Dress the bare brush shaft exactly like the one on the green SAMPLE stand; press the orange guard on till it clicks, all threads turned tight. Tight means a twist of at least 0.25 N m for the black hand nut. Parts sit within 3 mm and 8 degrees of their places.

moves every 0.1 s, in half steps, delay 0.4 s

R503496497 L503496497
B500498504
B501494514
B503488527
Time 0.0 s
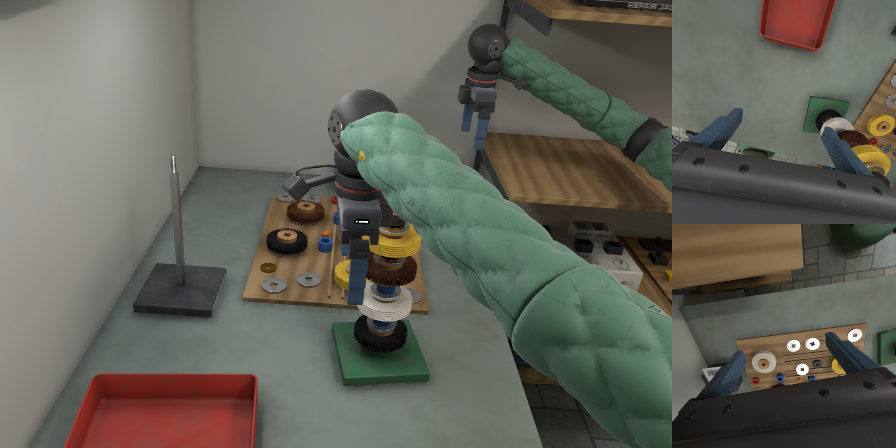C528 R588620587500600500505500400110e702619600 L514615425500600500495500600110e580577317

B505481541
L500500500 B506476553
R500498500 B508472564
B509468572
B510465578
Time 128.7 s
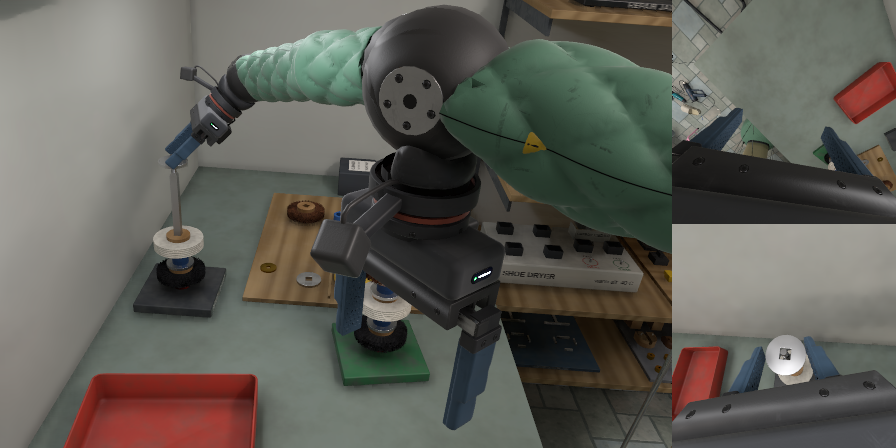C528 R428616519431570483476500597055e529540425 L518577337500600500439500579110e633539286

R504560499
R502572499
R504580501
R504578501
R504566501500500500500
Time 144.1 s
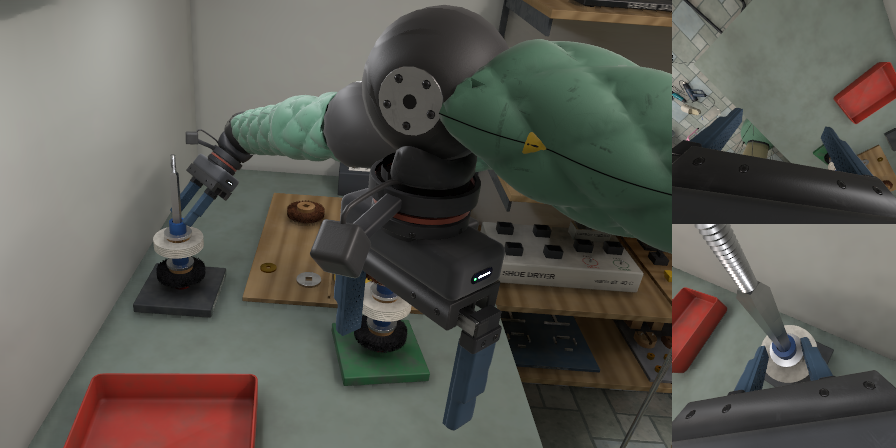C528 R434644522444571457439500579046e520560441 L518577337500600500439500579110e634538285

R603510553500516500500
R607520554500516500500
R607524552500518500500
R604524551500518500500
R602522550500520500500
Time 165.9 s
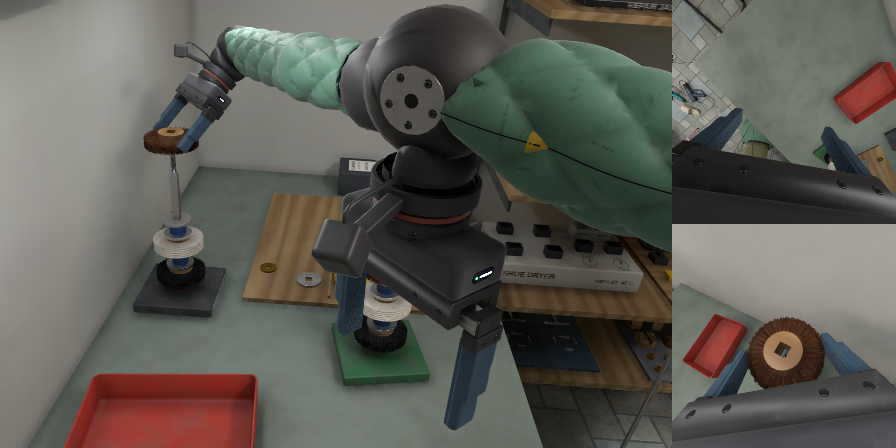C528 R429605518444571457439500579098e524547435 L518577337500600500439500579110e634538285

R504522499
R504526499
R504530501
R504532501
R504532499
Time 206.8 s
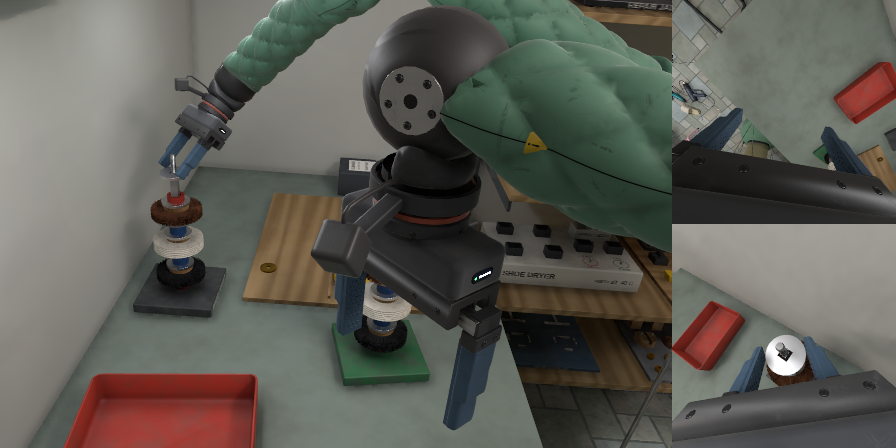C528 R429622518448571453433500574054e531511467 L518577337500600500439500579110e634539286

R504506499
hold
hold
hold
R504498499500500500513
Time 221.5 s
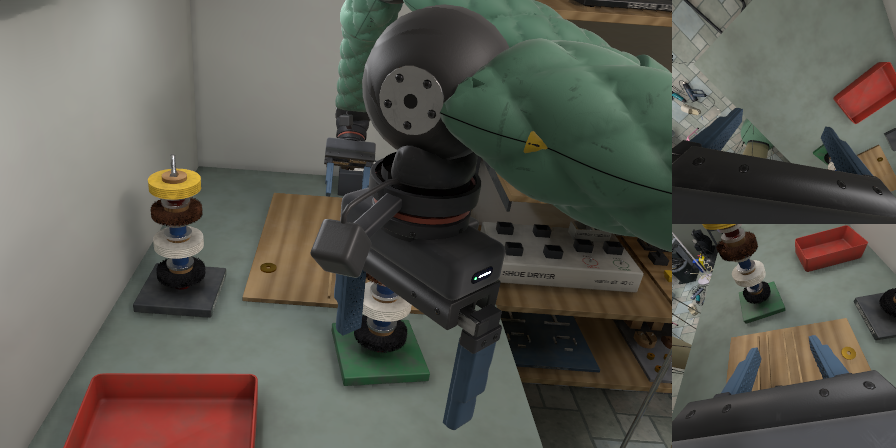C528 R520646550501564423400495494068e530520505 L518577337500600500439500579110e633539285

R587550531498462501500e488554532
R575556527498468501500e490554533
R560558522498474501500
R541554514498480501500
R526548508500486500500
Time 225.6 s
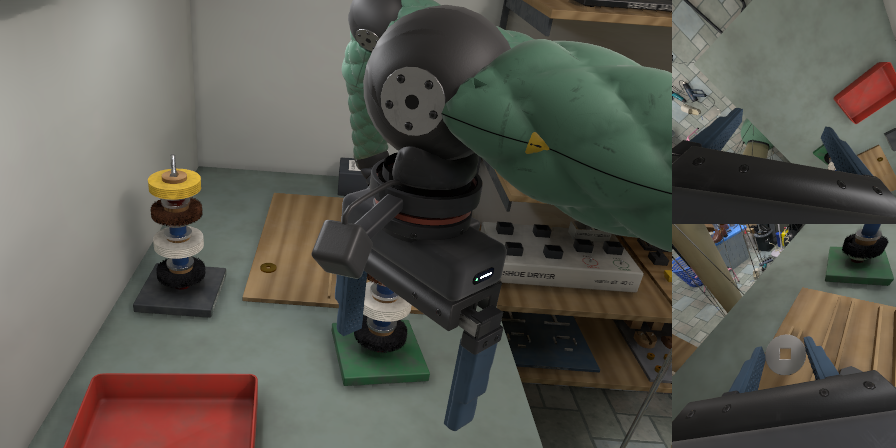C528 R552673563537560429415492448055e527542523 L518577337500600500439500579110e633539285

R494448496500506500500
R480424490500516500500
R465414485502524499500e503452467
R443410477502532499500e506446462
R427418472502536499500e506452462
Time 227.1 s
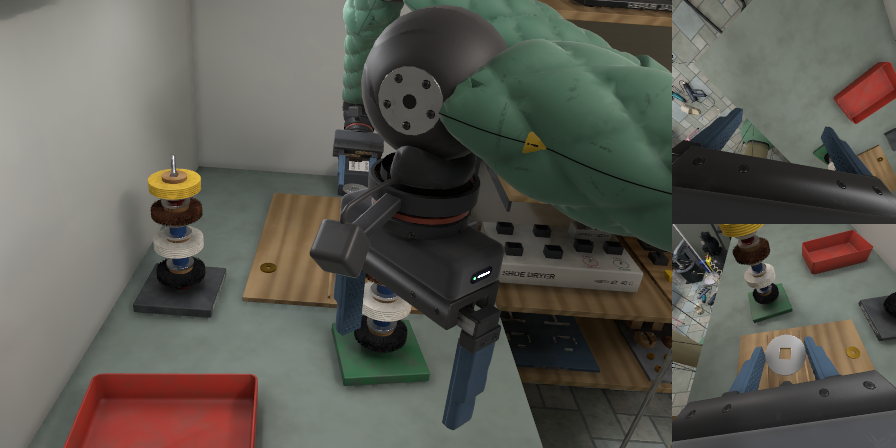C528 R519638551495563423400495502055e530517502 L518577337500600500439500579110e633539285

R431454473501538497500
R430452473501540497500e511472441
R432452475504540499500e513474440
R430452475502540499500e512478437
R430452475501538497500e511484433
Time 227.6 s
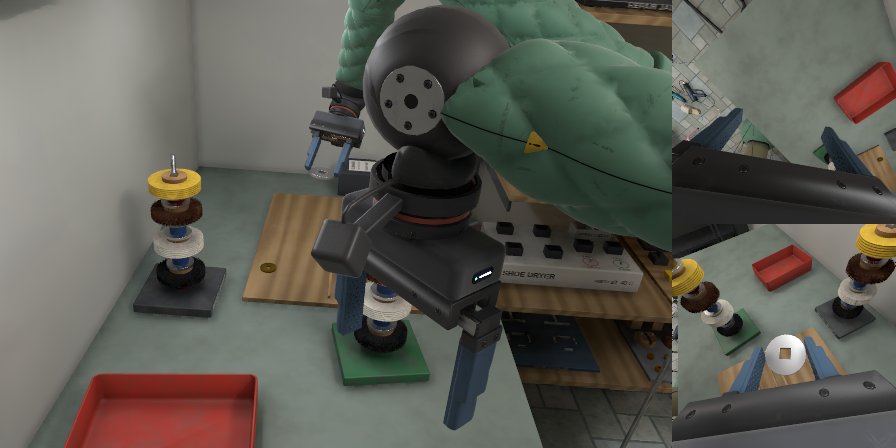C528 R497626543468565431408497539055e534505487 L518577337500600500439500579110e633539286

R428452474501538497500e509488429
R425450473501538497500e510492425
R425450473501540497500e509496423
R423450472501540497500e509500421
R417448469501540497500e506506420
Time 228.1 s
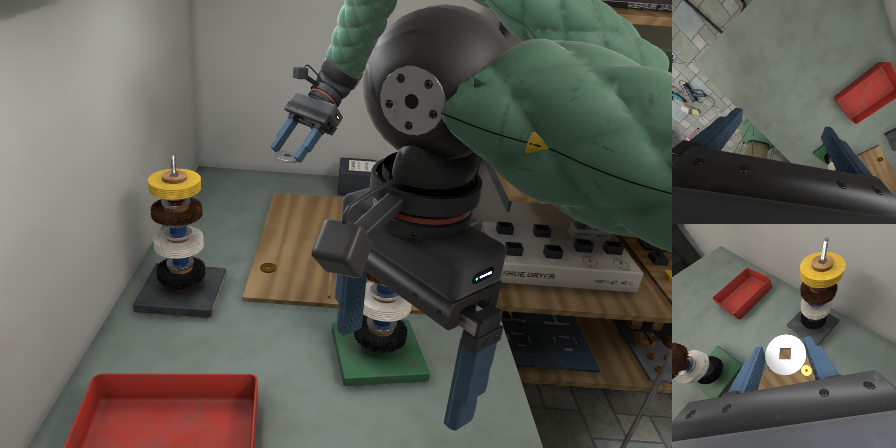C528 R478614537448567447427498568055e539497471 L518577337500600500439500579110e633539286

R413450469501538497500e502516421
R408456466501538497500e499526424
R403468464499536498500
R406482467499532498500
R416500470500526500500
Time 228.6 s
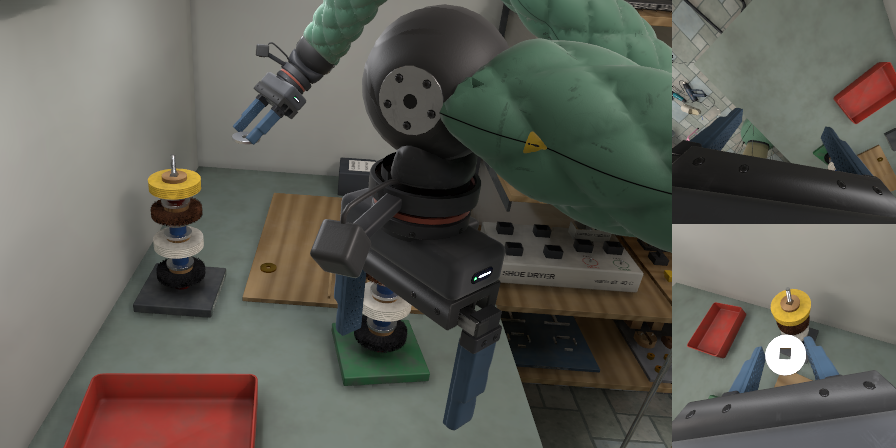C528 R458603529436569468455499589055e543495452 L518577337500600500439500579110e633538286

R432516475502520499500
R456530481
R475538489e472546497
R493534498
R502522499
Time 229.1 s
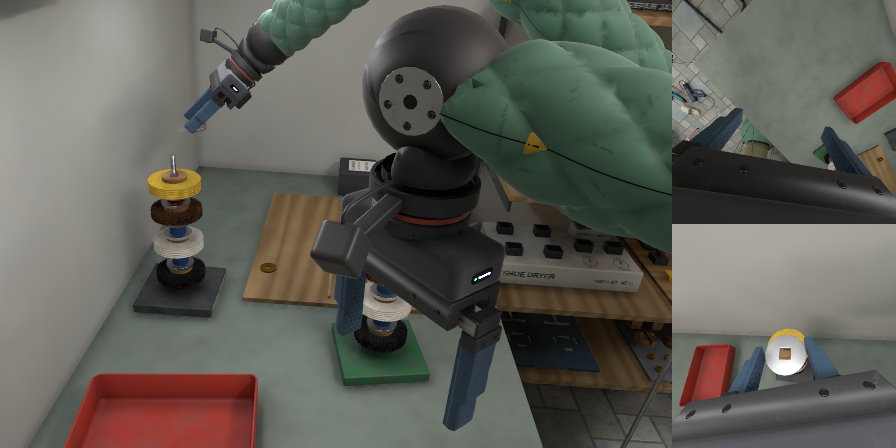C528 R435598521431571485479501598055e543501440 L518577337500600500439500579110e633539286

R504510501
hold
hold
hold
R504504501500502500500
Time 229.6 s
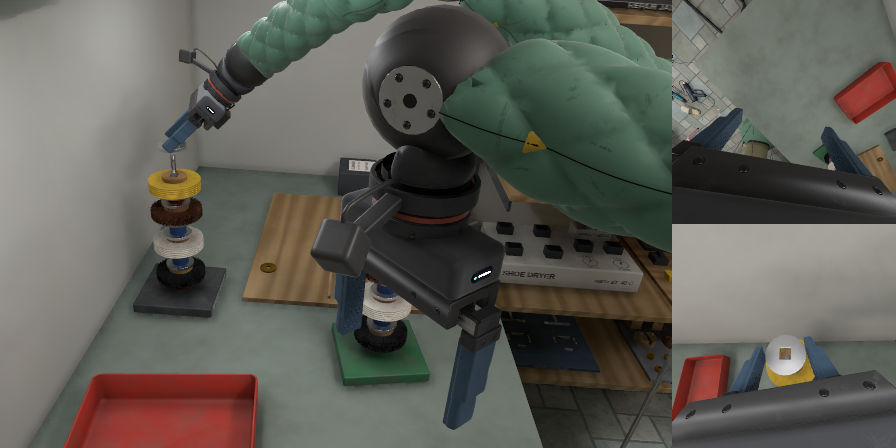C528 R428607519430571489484500599055e538508439 L518577338500600500439500579110e634538286

R504512501
R504518499
R504520499
R504526501
R504530501
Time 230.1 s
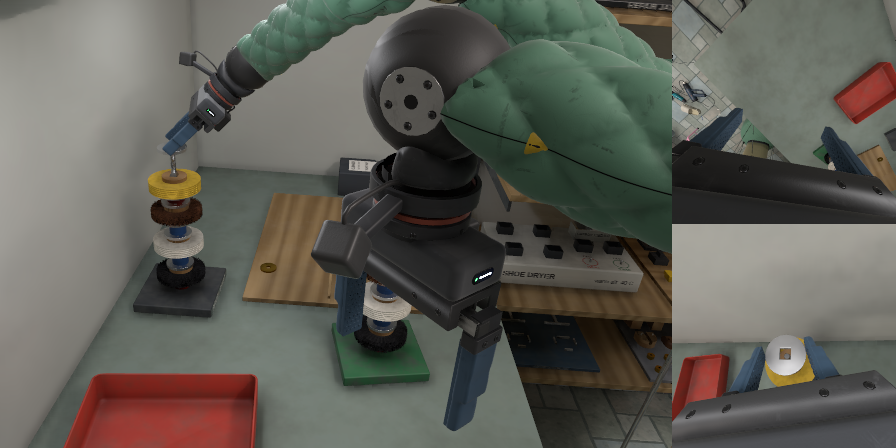C528 R428609519430571489484500599055e538509439 L518577337500600500439500579110e633538286

R504530499
R504528499
R504522501
R503514501e486522507
hold
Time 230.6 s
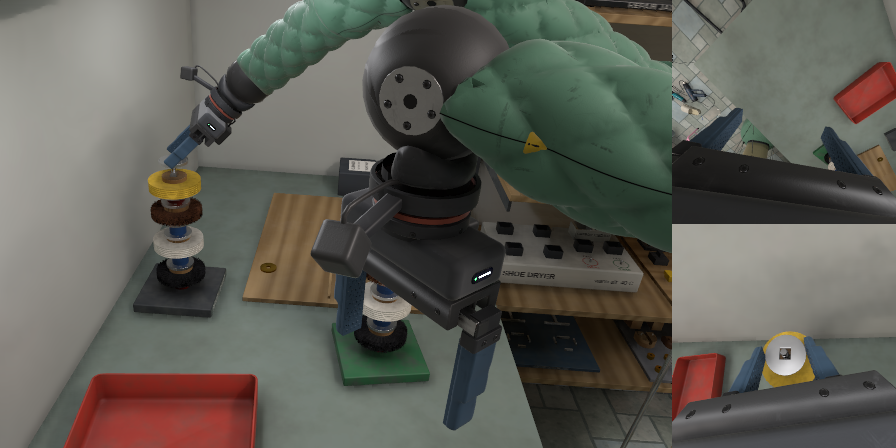C528 R428616519430571489485500599055e535513439 L518577337500600500439500579110e633538286

R504498499
hold
hold
R502496499500500500513
hold
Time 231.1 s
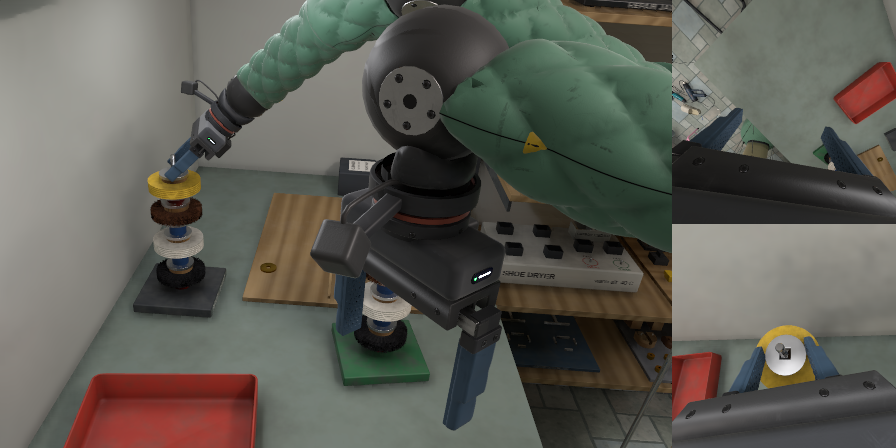C528 R428621519430571489485500599055e534515440 L518577337500600500439500579110e633538286

hold
hold
R508492499
R520480502
R535464505
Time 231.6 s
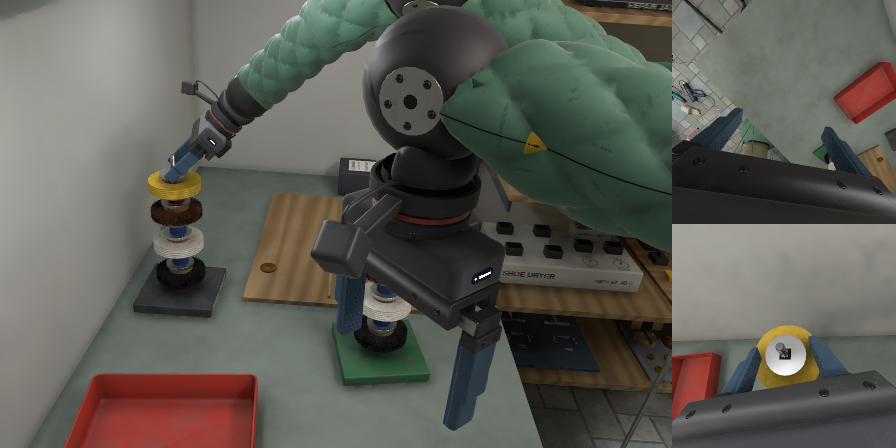C528 R428621519430571489485500599068e534515440 L518577337500600500439500579110e633538286

R553446507
R567442511500500500482
R579462521500496500500
R584500530500490500500
R572544539500486500500e478518539
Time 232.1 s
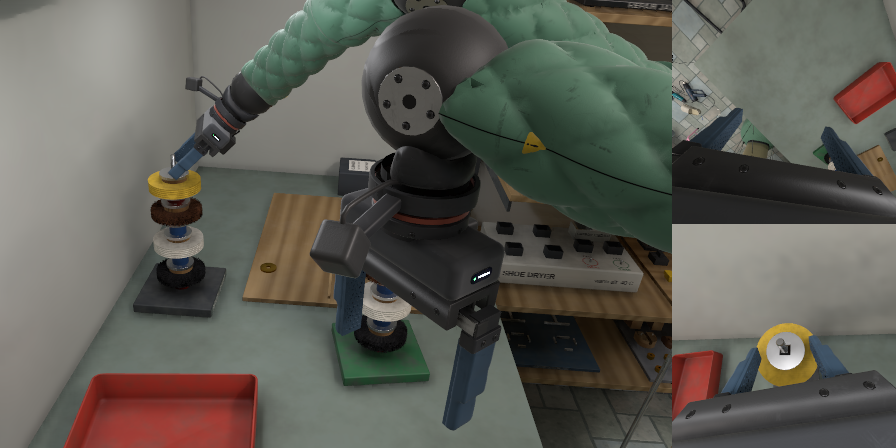C528 R432617519430571489485500599068e537510438 L518577337500600500439500579110e634538285

R557578537500484500500
R546592535499484498500
R546592535499482498500
R548586534498480501500
R552590535498480501500
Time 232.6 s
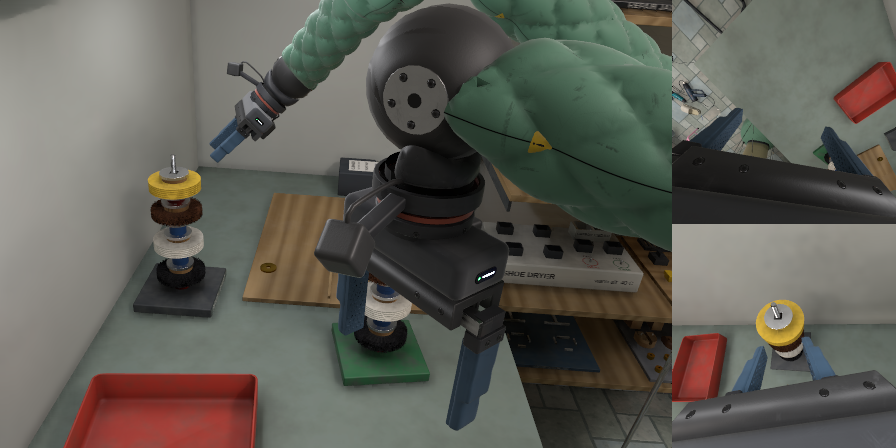C528 R451616526431570485478499597050e537507444 L518577337500600500439500579110e633539286

R552588535500480500500e457570566
R550590534500482500500e461574564
R542588530500484500500e466574560
R538588529500484500500
R529580522500486500500
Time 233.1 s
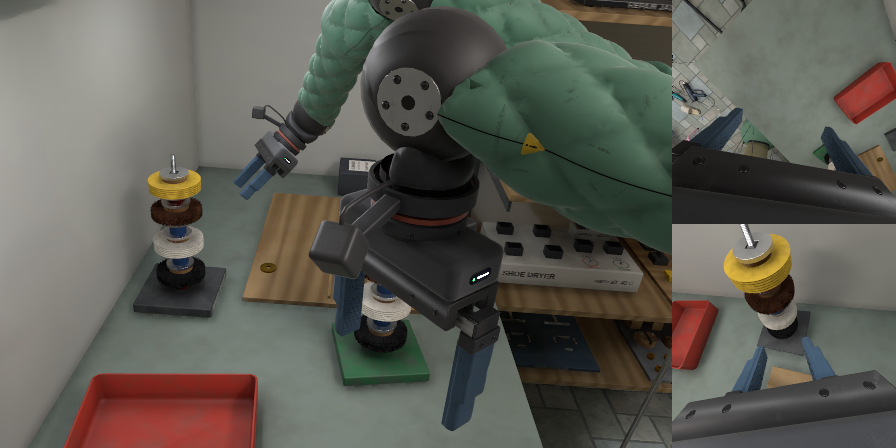C528 R462641535435571473462500592050e526521460 L518577337500600500439500579110e634538285

R522568514500490500500
R515556506500494500500
R511546502500496500500
R504532501
R503522501
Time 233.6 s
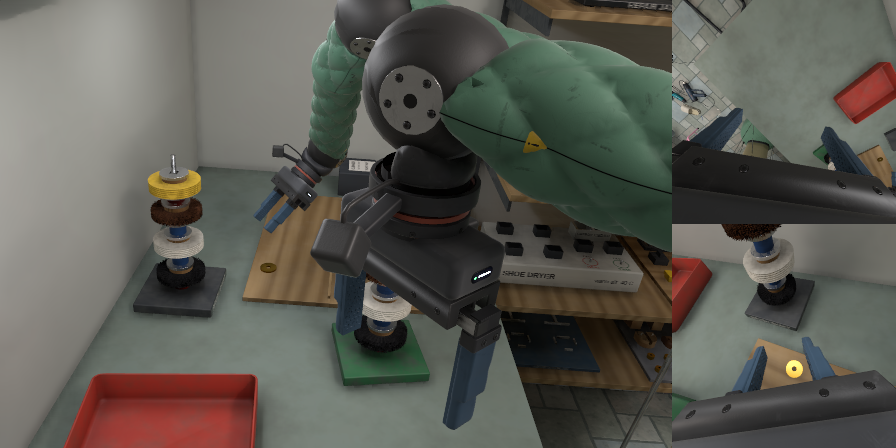C528 R471664542439571464450500586050e520537474 L518577338500600500439500579110e634539285

hold
R504502501
hold
hold
R502514499
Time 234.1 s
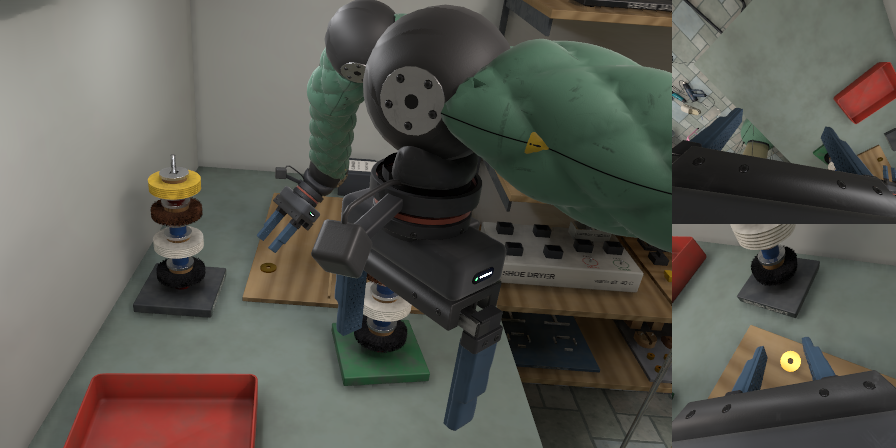C528 R472674543440571463447500585050e518543477 L518577337500600500439500579110e634539285

R504534499
R504544501
R502540499
R503532501
R504524499
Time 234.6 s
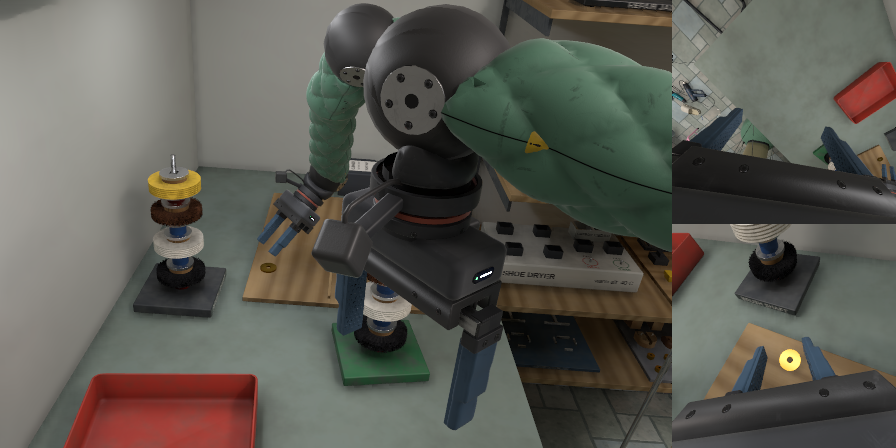C528 R473678543440571463448500585050e517547478 L518577337500600500439500579110e633539285

R504514501
R504508499
R502502499
hold
hold
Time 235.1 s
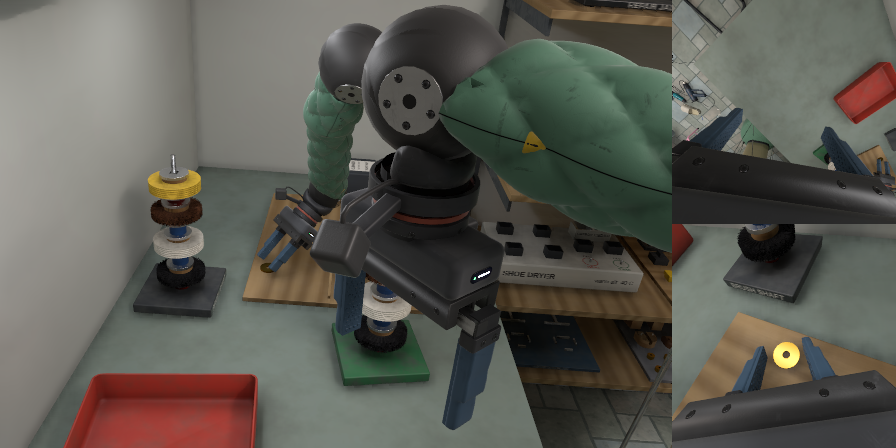C528 R473687543440571463448501585050e516552481 L518577337500600500439500579110e634539285

R502496499501500502460
R502496499501500502460
R504496499500500500460
R504496501500500500465
R503492501
R502482499
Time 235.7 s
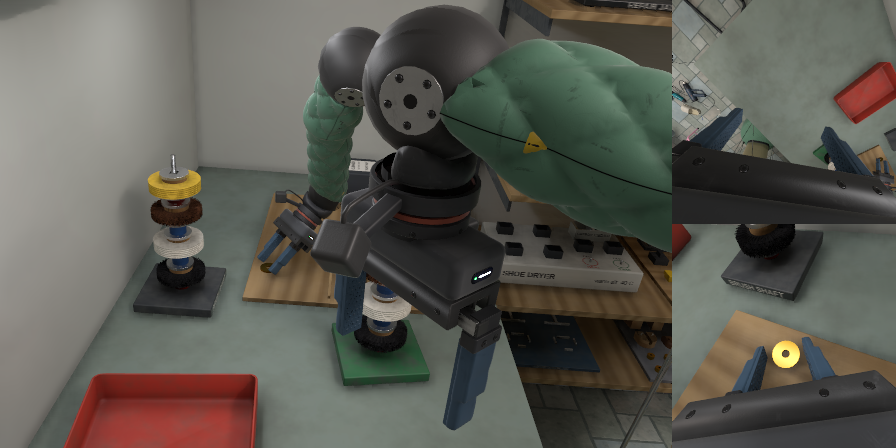C528 R472688543440570463448500585042e516554481 L518577337500600500439500579110e634539285

R502466499
R504450499
R504440499e506468485
R502444499e506470487
R503454501
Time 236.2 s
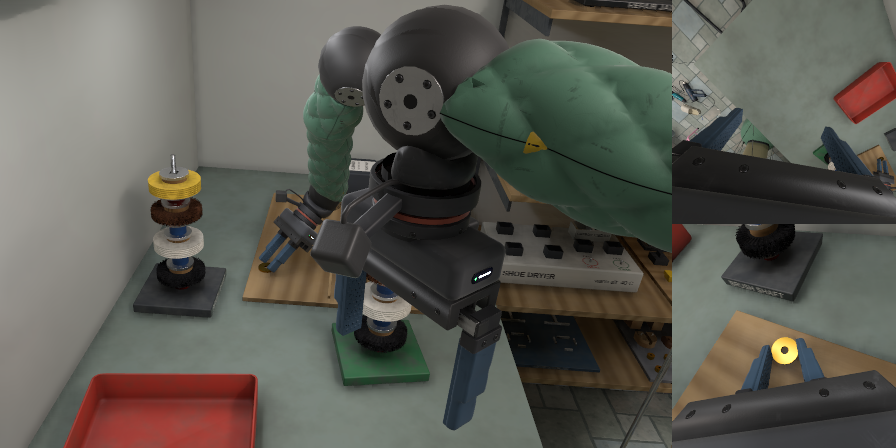C528 R472687543440571463448500585034e516553481 L518577337500600500439500579110e634539285

R503474501
hold
hold
hold
R504472499
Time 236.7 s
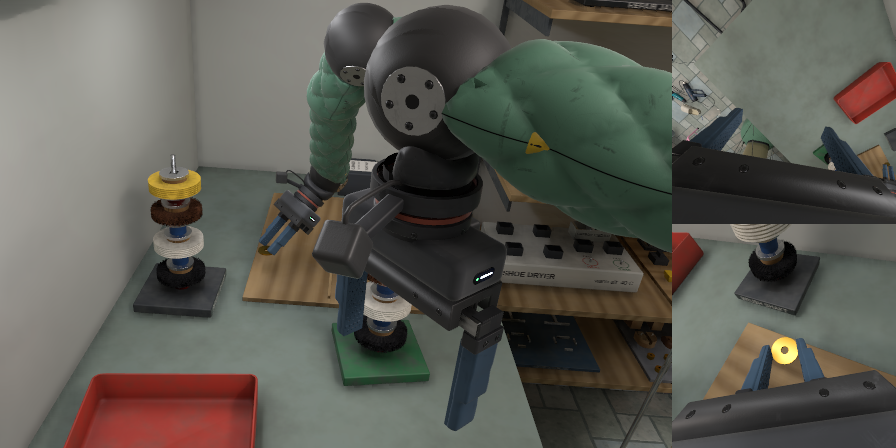C528 R473674543440571463448500585034e518543477 L518577337500600500439500579110e633539286

R501446497500498500500
R498416494500494500500
R493402492500492500500
R483390487500490500500
R473388484500488500500
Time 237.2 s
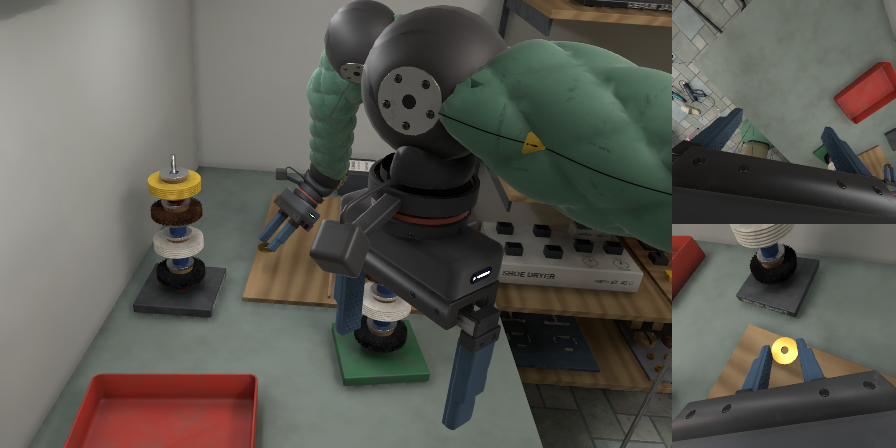C528 R472671543440571463448500585034e519540476 L518577338500600500439500579110e634539285

R466388480500486500500e519452468
R462390477500486500500
R461390478500486500500
R460386476499486503500
R462388477499486503500
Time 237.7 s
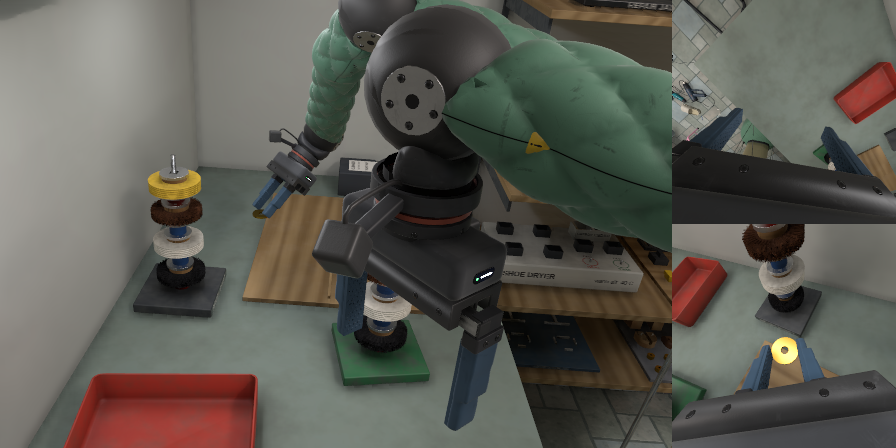C528 R469649541443571459442500581034e523529469 L518577337500600500439500579110e634539285

R462388475500486500500e518468483
R460392476500486500500
R455398473500486500500
R439418464500486500500
R423440455501488502500e495512491
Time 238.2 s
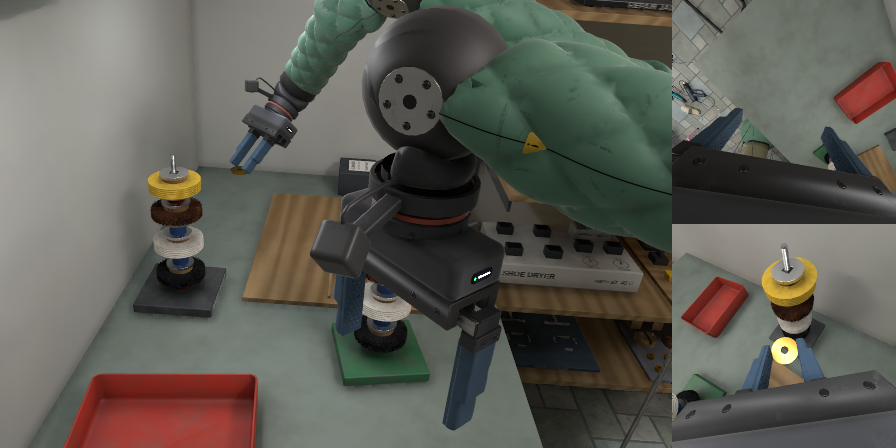C528 R457619534449571451431500573034e530514461 L518577337500600500439500579110e633539286

R419474450499492503500e486528496
R428498457499494503500e479538501
R447518468e475546502
R465528478500498500500e476544504
R486528490
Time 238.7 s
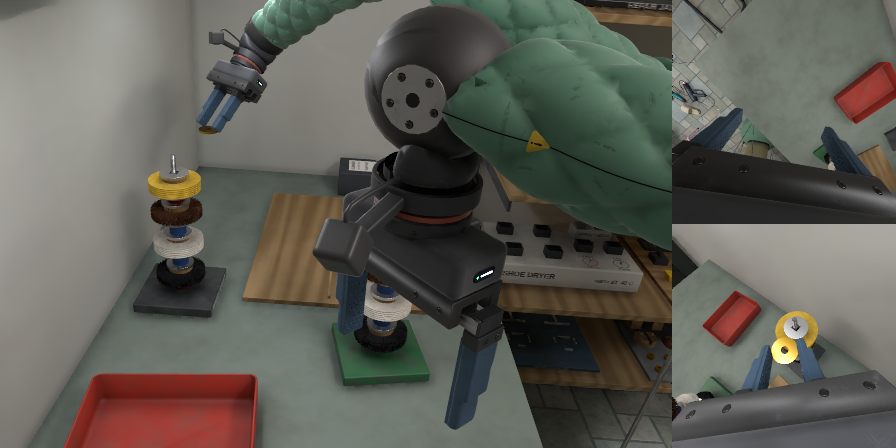C528 R441599525455571446423500564034e532511459 L518577337500600500439500579110e633539286

R496518495
R504510499
R504506499
R504504499
R502504499
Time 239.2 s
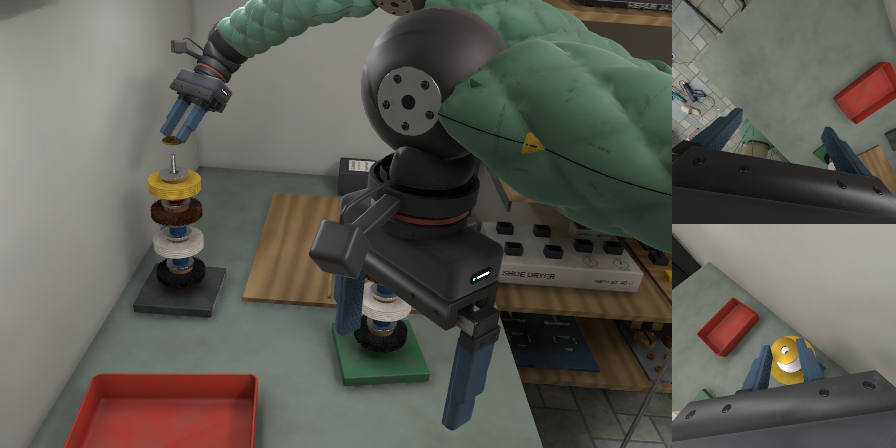C528 R430604519457571444421500562034e529516459 L518577337500600500439500579110e634538285

R503504501
R504502501
R504500501
R504498499
R504498499
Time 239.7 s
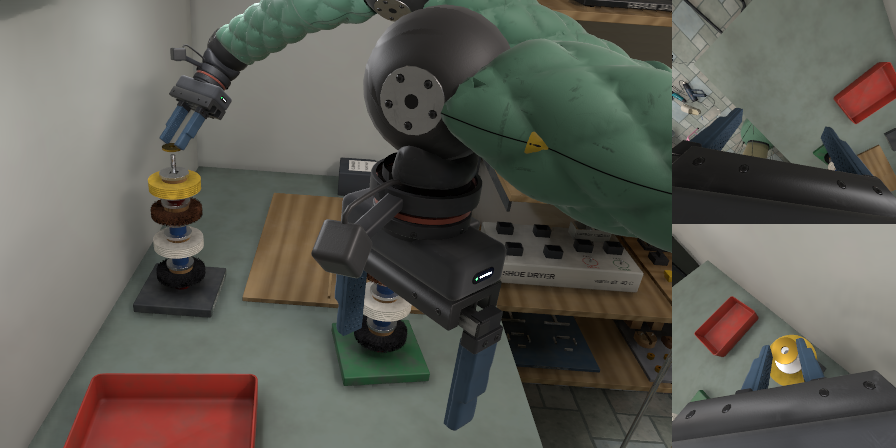C528 R430607518456571445422500562034e528518459 L518577337500600500439500579110e634538285

hold
hold
hold
R504500499
R504506499
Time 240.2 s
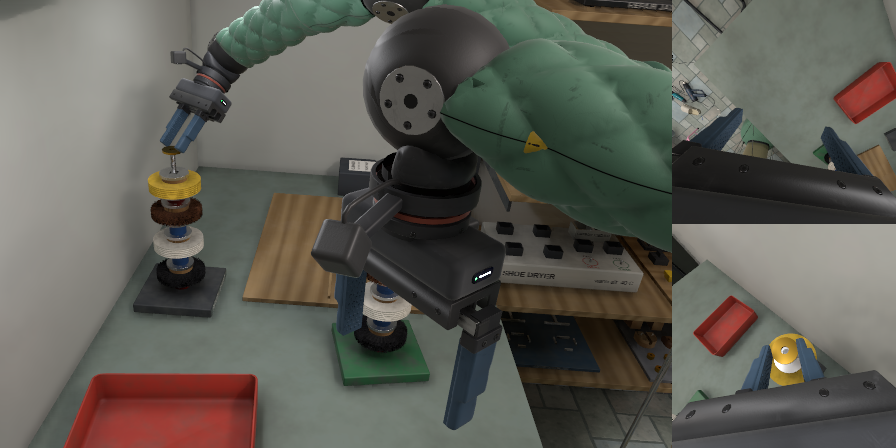C528 R430609519456571445422500562034e528518459 L518577337500600500439500579110e634538285

R504510499
R504510501
R504510501
R504512501
R504516499
R504518499
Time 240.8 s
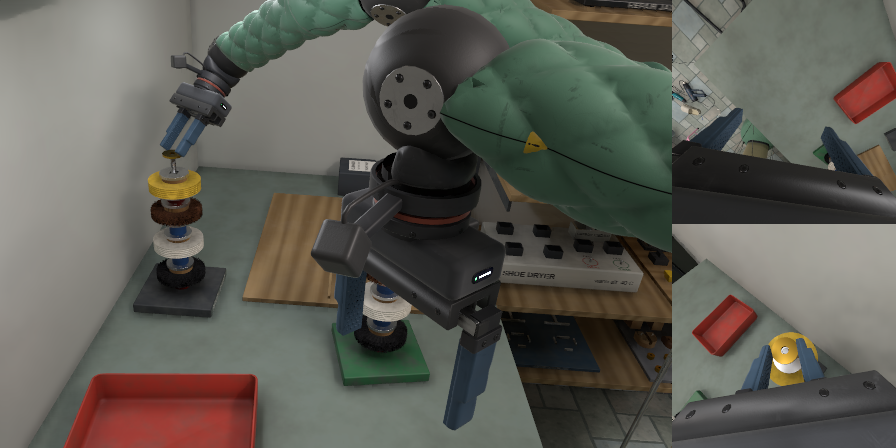C528 R430611518456571445422500562034e527520459 L518577337500600500439500579110e634538285

R502518499
R503518501
R504516501
R504512501e491522510
R504506499
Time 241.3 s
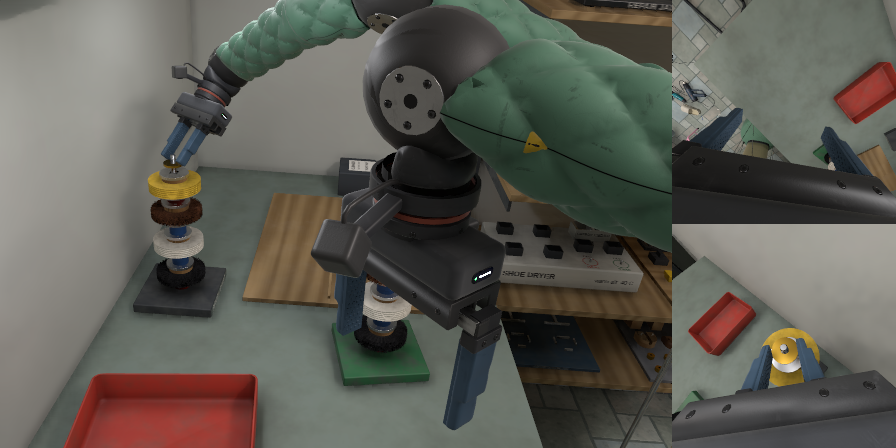C528 R430616518456571445422500562034e526523459 L518577337500600500439500579110e634538285

hold
R504500499500500500500
hold
R502496499
hold
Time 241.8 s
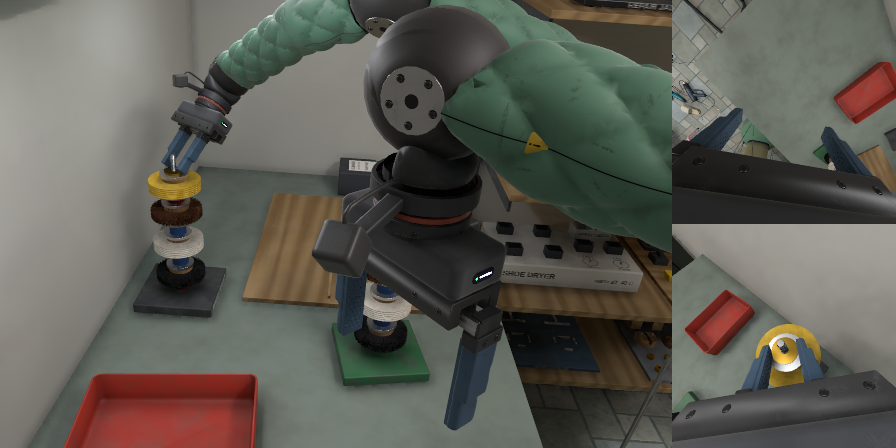C528 R430619518456571445422500562034e526523460 L518577337500600500439500579110e634539285

hold
hold
hold
hold
hold
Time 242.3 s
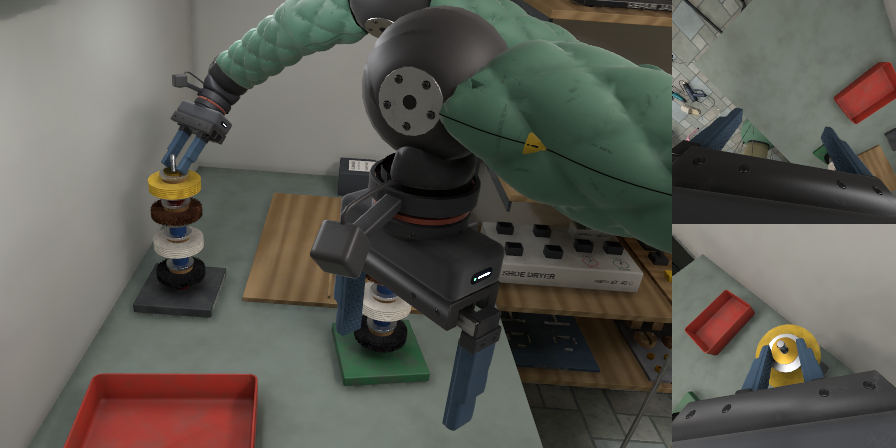C528 R430619518456571444422500562034e526524460 L518577337500600500439500579110e633539286

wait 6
R504496499500500500516
hold
hold
hold
R508488506
R519474519
R532456531
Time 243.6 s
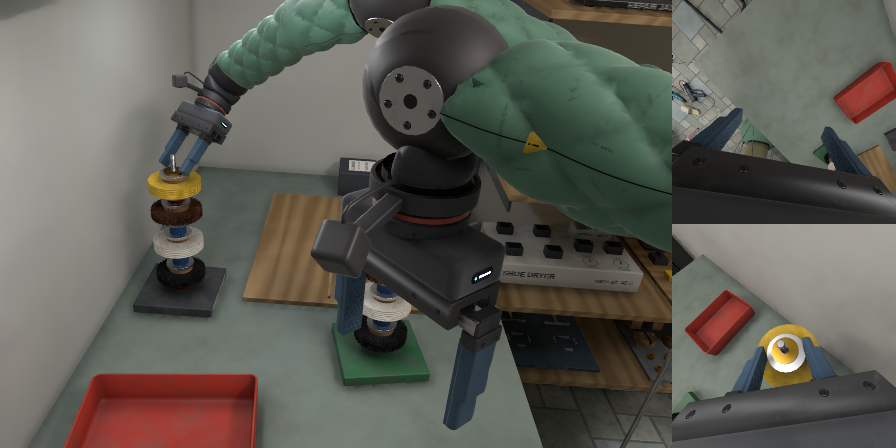C528 R430619518456571444422500562050e526523460 L518577337500600500439500579110e634539285

R547438543
R564428539502492499504e512472511
R583428520507480496500e516470497
R598438496511468494500e517474475
R601450474513462494500e515482457
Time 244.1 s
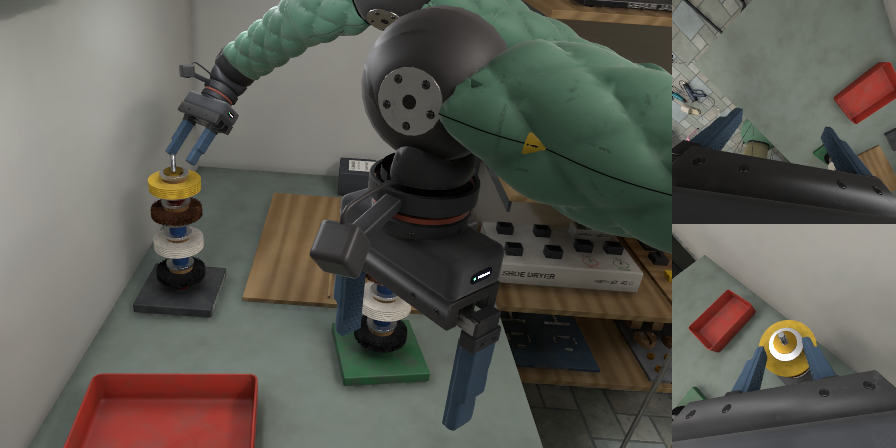C528 R435612524456571444422500562050e527519462 L518577337500600500439500579110e634538285

R598464464513462494500e512490449
R592474460513462494500e513496445
R591482464513462494500e511502446
R590490471513460494500e510506448
R590498480513460495500
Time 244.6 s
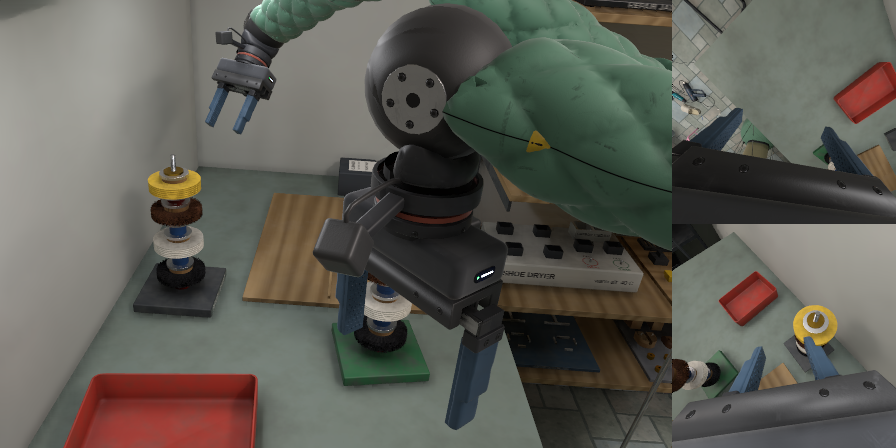C528 R458598523473577442409499541054e534509454 L518577337500600500439500579110e634539285

R588508487514460497500
R585518496514460497500
R579526502515460499500e496526463
R572534511515462499500e493528473
R565540518515462499500e490530476
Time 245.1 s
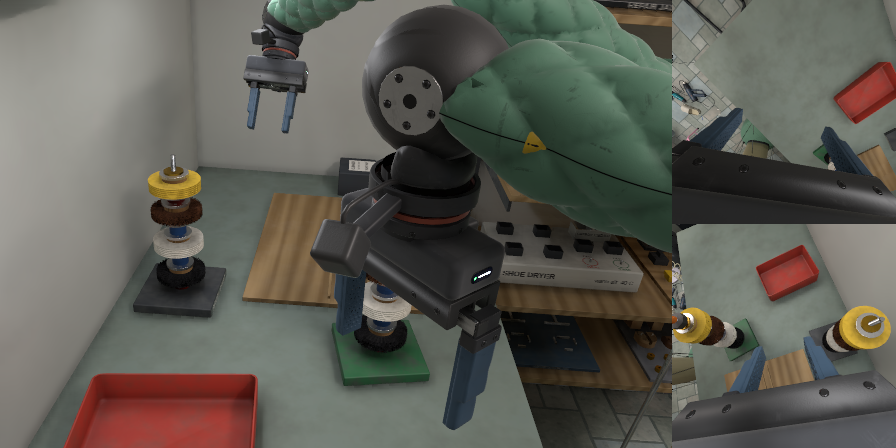C528 R480597517494584446400499509054e538507442 L518577337500600500439500579110e633539286

R562544525515462501500
R557546529514462504500
R553548532514462504500
R547548532514462504500
R544550536513464506500e485534493
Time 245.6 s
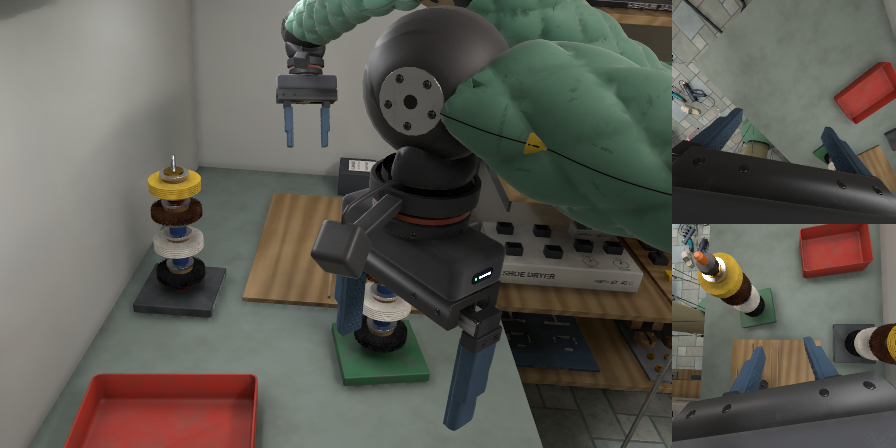C528 R497607520510590458403500475054e538511435 L518577337500600500439500579110e633538286

R541554539513462506500e485532499
R537552540511464509500
R533554541511464509500
R535556545511462509500
R532558544511462509500
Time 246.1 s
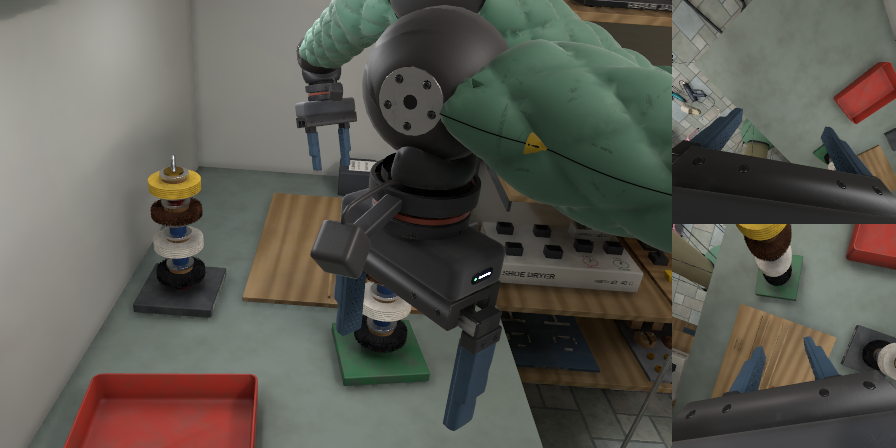C528 R507619528517594472415500448054e535516434 L518577337500600500439500579110e633539286

R529560547510464511500e480526522
R528562550508464512500e479522532
R528564552508464512500e479522539
R529568553509462514500
R528572550507462514500
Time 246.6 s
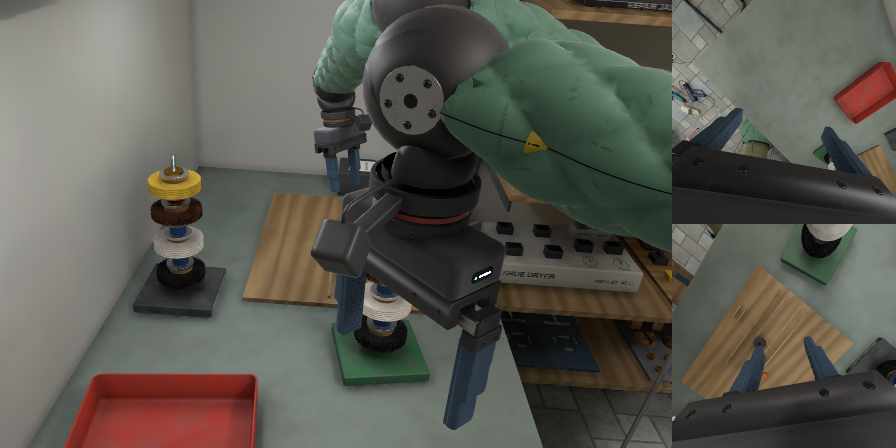C528 R515635539517598487437500422054e531522437 L518577337500600500439500579110e633539286

R528578550506464513500
R526580546504466511500
R523574541504472511500e482526570
R517566532503476509500e485524560
R513556521503484508500
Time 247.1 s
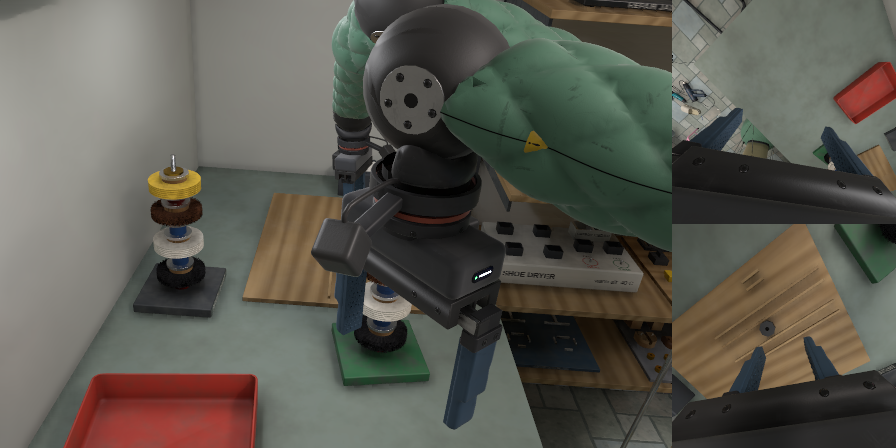C528 R522655554507600497468500405054e525526455 L518577337500600500439500579110e633539286

R510544509502490506500
R508534506
R503520501500498500500
R503508501
hold
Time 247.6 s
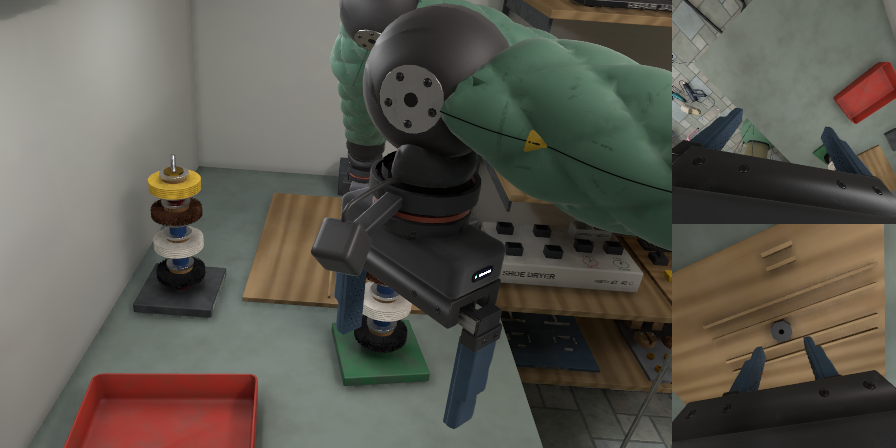C528 R526673561500600500487500401054e522530470 L518577337500600500439500579110e634539285

hold
hold
R504512501
R503530503
R503538503
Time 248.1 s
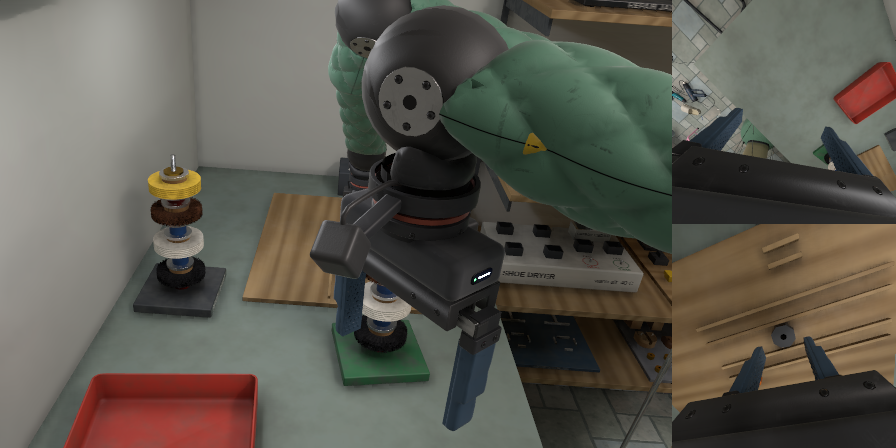C528 R526676561501600500487500401054e521533472 L518577337500600500439500579110e633539286

R503534501e492526513
R504526499e493522511
R504520499e494522506
R504512499501498502500e494524500
R504510499
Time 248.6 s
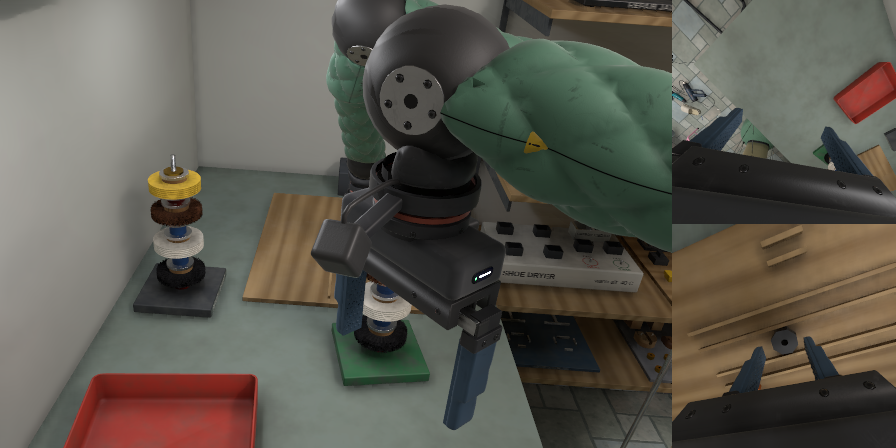C528 R526683562501600500487500401054e520537475 L518577337500600500439500579110e633539286

hold
hold
hold
R503496501500500500460
R503496501500500500460
